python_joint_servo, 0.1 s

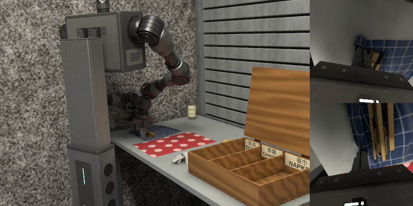R joints 52 -1 -113 82 -53 -36 102, 328 31 14, 6 13 -99, 91 -42 0, 2. L joints 1 0 -14 90 -18 -91 97, 398 151 16, 0 0 -100, 90 -43 0, 4. Torso joints 943. Base. Camera -1256 -1229 639, 79 58 -21, 58 -81 -6
right.servo_j([0.914, -0.020, -1.968, 1.428, -0.924, -0.635, 1.774])
right.gripper.move(0.002)
left.servo_j([0.019, -0.008, -0.249, 1.562, -0.310, -1.583, 1.690])
left.gripper.move(0.004)
torso.move(0.943)
base.move(0.000, 0.000, 0.000)

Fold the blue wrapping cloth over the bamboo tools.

right.servo_j([0.912, -0.019, -1.970, 1.423, -0.919, -0.633, 1.769])
right.gripper.move(0.000)
left.servo_j([0.010, -0.006, -0.247, 1.574, -0.310, -1.584, 1.688])
left.gripper.move(0.001)
